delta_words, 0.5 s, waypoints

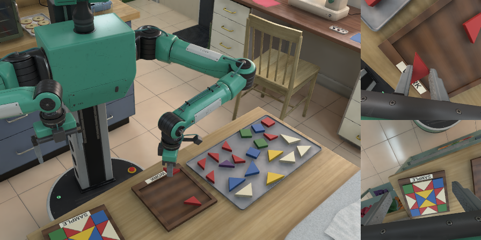R -335 811 855, 0 100 0, 86 0 50, 110. L 1 1002 980, 0 100 0, -12 0 -99, 30. Base. Camera 1853, 2 62 79, 100 -4 0

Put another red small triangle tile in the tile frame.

R right 0 L left 48 down 20 near 41 cw 1 close 6 B500499500
